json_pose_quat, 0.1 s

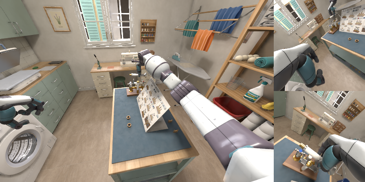R 989 -201 277, -1 0 -100, 100 -4 -1, 17, tips 23 39 152, 29 77 153, 6 77 153. L 484 422 342, -1 0 -100, -95 30 1, 17, tips 24 -32 133, 25 -85 135, 8 -54 93. Base. Camera 125 -15 707, 79 -15 -59, -18 -98 0
{"right": {"position": [0.989, -0.201, 0.277], "rotation": [0.003, -0.723, -0.691, 0.002], "gripper": 0.017, "thumb": [0.023, 0.039, 0.152], "index": [0.029, 0.077, 0.153], "middle": [0.006, 0.077, 0.153]}, "left": {"position": [0.484, 0.422, 0.342], "rotation": [0.004, 0.590, -0.808, -0.002], "gripper": 0.017, "thumb": [0.024, -0.032, 0.133], "index": [0.025, -0.085, 0.135], "middle": [0.008, -0.054, 0.093]}, "base": [0.000, 0.000, 0.000]}

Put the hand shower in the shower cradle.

{"right": {"position": [0.988, -0.203, 0.257], "rotation": [-0.002, -0.729, -0.684, -0.001], "gripper": 0.002, "thumb": [0.024, 0.054, 0.148], "index": [0.029, 0.069, 0.151], "middle": [0.006, 0.072, 0.151]}, "left": {"position": [0.483, 0.421, 0.343], "rotation": [0.003, 0.590, -0.808, -0.002], "thumb": [0.024, -0.033, 0.133], "middle": [0.009, -0.054, 0.092]}}
